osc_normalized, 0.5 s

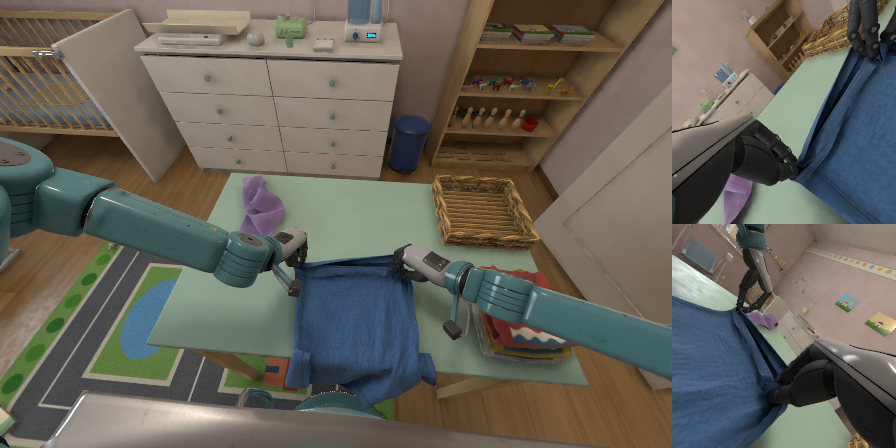R 427 -116 843, 26 26 -93, 67 65 36, 0, tips 15 39 126, 21 52 126, 4 54 127. L 431 122 843, 6 -2 -100, -96 27 -6, 0, tips 15 -40 125, 22 -53 126, 5 -50 126. Base. Camera 135 6 1377, 61 5 -79, 9 -100 0

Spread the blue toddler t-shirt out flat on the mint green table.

[0.300, 0.020, -0.028, 0.013, -0.011, -0.031, 1.00, 0.000, 0.000, 0.000, 0.000, 0.000, 0.000, 0.000, 0.000, 0.000, 0.295, 0.024, -0.021, -0.007, -0.069, -0.001, 1.00, 0.000, 0.000, 0.000, 0.000, 0.000, 0.000, 0.000, 0.000, 0.000, 0.000, 0.000, 0.000]
